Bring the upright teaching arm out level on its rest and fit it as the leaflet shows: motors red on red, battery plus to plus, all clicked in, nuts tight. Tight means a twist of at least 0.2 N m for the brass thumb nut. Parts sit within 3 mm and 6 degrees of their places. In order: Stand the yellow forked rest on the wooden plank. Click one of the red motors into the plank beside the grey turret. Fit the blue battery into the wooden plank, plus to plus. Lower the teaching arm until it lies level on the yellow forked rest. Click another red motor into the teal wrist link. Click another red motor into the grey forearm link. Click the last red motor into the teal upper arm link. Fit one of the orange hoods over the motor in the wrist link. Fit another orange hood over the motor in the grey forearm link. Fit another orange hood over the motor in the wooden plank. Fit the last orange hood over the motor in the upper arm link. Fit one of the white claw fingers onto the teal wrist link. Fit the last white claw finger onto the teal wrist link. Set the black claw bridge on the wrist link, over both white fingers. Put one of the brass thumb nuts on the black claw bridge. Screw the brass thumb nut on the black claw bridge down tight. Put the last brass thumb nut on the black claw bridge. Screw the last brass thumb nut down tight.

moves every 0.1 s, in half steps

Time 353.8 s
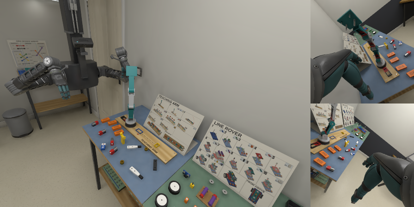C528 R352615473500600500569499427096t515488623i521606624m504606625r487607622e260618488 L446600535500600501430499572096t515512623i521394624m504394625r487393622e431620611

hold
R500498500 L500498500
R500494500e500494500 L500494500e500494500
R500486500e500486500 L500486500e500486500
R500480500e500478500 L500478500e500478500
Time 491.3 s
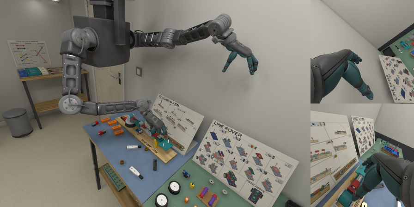C528 R517648432515596524585500447092t515490624i522604625m505589625r490540566e403594403 L599536415525596515416514552096t515512623i521394624m504394625r487393622e521513498

Rm502527502
Rm500511500
Rm500506500
hold
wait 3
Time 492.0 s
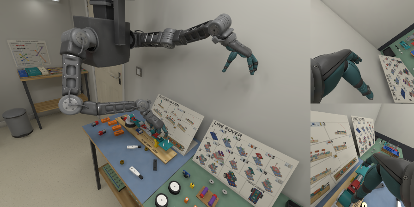C528 R517648432515596524585500447096t515488623i523602626m506606625r490540566e403594403 L599536415525596515416514552096t515512623i521394624m504394625r487393622e521513498

R500500500498498501500t500502501i500501500m500499500
R500500500497486502500t500517502i500490500m500488500
R503500500494472502500m500488500
R502500499494464502500t500512500i500491499m500488500
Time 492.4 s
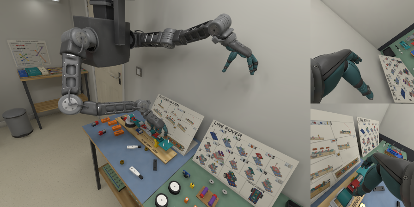C528 R518648432511597522591500458075t515503625i523592626m506595625r490540566e404592401 L599536415525596515416514552096t515512623i521394624m504394625r487393622e521513498

R501500502494462502500t500508499i501491499m500488500
R501500502494462502500t500510500i501489500m500488500
R501500502491464502500t500513500i500488500m500488500
R501500502491464502500t500511500i500488500m500488500
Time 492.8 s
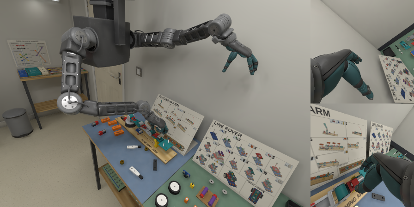C528 R518648433504598519599500484049t515515625i524579625m506580625r490540566e407587395 L599536415525596515416514552096t515512623i521394624m504394625r487393622e521513498

R500500500493462500500t500509500i500489500m500488500
R502500499493462500500t500502500i500495500m500495500
R501500502493464500500t500502500i500497500m500496500
R501500504494464499500m500499500
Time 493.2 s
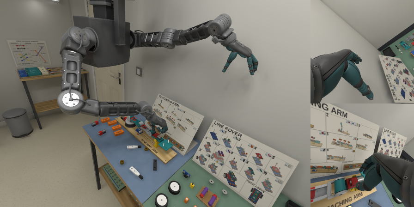C528 R518648433499599514600500507037t515520625i524571625m506572625r490540566e411582390 L599536415525596515416514552096t515512623i521394624m504394625r487393622e521513498

R500500503494464499500t501508498i499495499m500495499r500500499
R500500500493462498500t500504499i500498499m500498499r500501500e524472479
R501500502493462498500t500501500i500501500m500501500
R501498502493464498500m500502501r500500501
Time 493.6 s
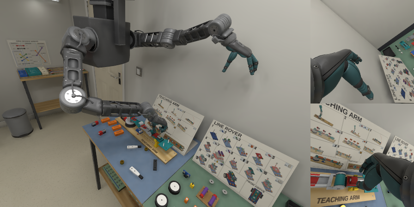C528 R518648433497600508593499536030t515524624i524569625m506570625r490541566e416577386 L599536415525596515416514552096t515512623i521394624m504394625r487393622e521513498

R500500503493464498500
R500500503494462495500
R500500503494462495500
R500498503494464495500
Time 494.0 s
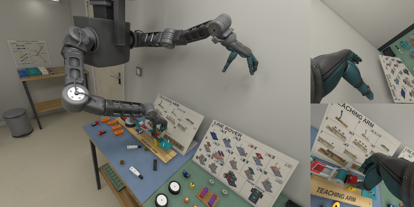C528 R518648433499600502580499559032t515524624i524570625m506571626r490540566e420574384 L599536415525596515416514552096t515512623i521394624m504394625r487393622e521513498

R500500503495466496500
R500500500496478498500
R500500500
R500500500500498500500
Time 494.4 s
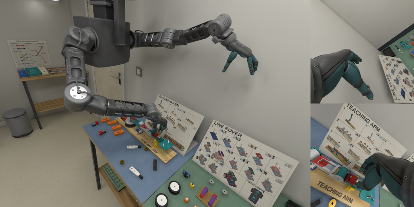C528 R518648433500600500572500569032t515524624i524570625m506571626r490540566e422573384 L599536415525596515416514552096t515512623i521394624m504394625r487393622e521513498

hold
R500500500
R498502501
R495512504
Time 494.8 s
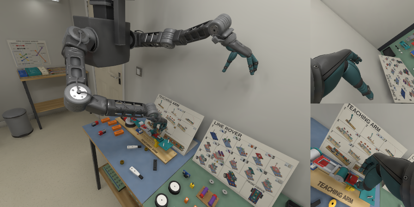C528 R518648434500600500572500570032t515524624i524570625m506571626r490540566e422573384 L599536415525596515416514552096t515512623i521394624m504394625r487393622e521513498

R493522508
R494530509
R496530508
R498528504
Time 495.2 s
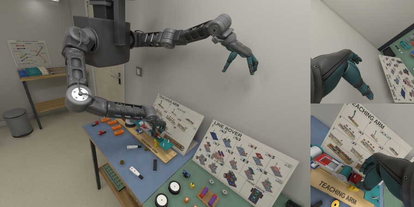C528 R516654435500600500572500570032t515524624i524570625m506571626r490540566e422575386 L599536415525596515416514552096t515512623i521394624m504394625r487393622e521513498

R498526501
R500516500
hold
hold
Rt500505500i500496500m500494500
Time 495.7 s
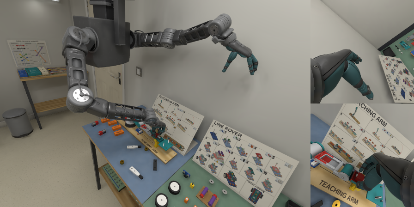C528 R516657435500600500572500570032t515524624i524570625m506570626r490540566e422576388 L599536415525596515416514552096t515512623i521394624m504394625r487393622e521513498

hold
Ri500496500m500494499
Rt500504500i500496500m500494499
Ri500496500m500495500
